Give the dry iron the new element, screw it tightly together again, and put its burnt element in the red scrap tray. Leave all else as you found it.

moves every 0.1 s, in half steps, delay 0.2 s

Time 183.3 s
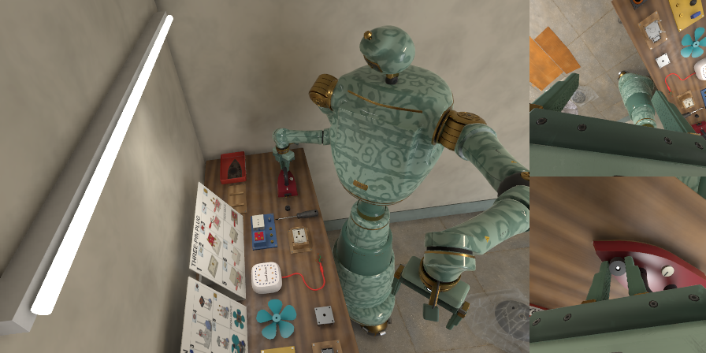C543 R493784564501600500572500430023e564724552 L567682329500600499425501566110e625639371

R498500499500390500500e504470563
R498500499500386500500
R498500499500386500500e494466562
R499498502501388498500
R499498502499388497500e486464556
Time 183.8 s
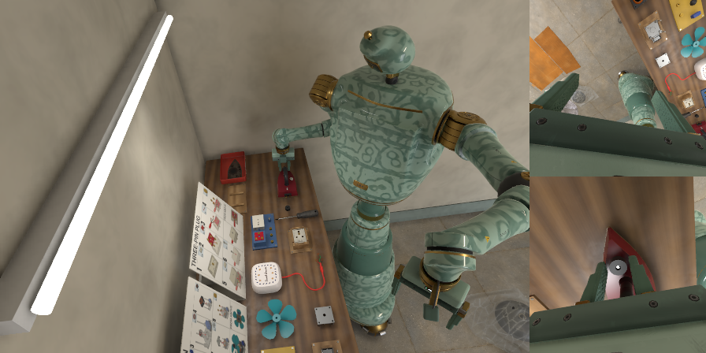C543 R493784564500600501596500527034e564716568 L567682329500600500425501566110e625639371

R501500503499394497500
R501500503498434499500
R500498500500482500479
R501498498499542502500e509518476
R501500498499590502500
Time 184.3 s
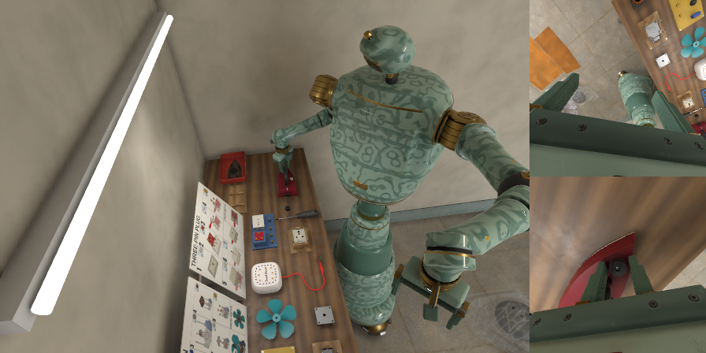C543 R493784564500600500565500576029e561709578 L567682329500600499425501566110e625639371

R501500498499610502500e515538442
R501500498499614502500
R501500498499616502500e509536435
R501500498499616502500
R499500497501616503500e501534428
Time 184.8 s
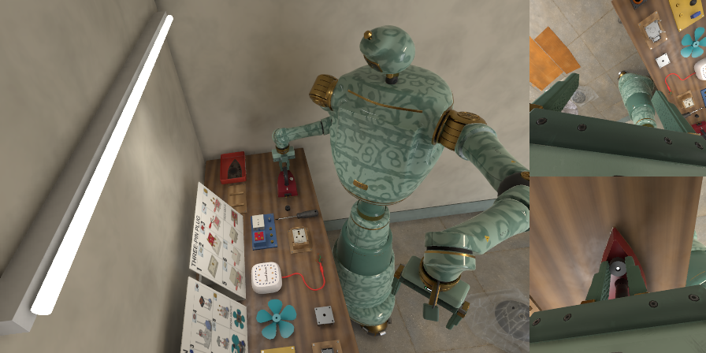C543 R493784564500600500600500493024e564718565 L567682329500600499425501566110e625639371

R499500497501608503500
R499500497499568502500
R499500497499518502510
R498500499499458502500
R497500501500412500500e505478549
